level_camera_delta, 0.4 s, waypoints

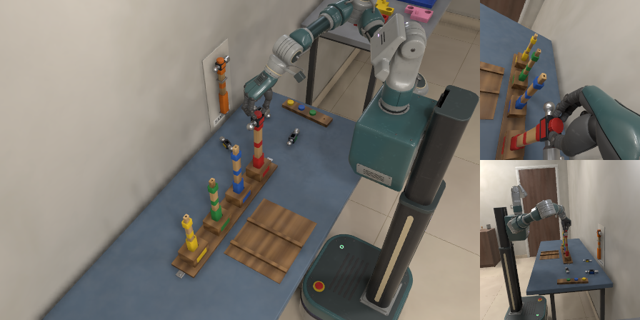R 17 992 1095, -4 100 -1, -88 -4 -48, 22, tips 15 28 124, 24 65 125, 6 66 125, -10 40 66, -21 39 59. Base. Camera 1304, -3 74 67, 100 4 0

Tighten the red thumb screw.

R500500500500506500481t503528489i498487496m499486495r500500495l501501495 B500500500
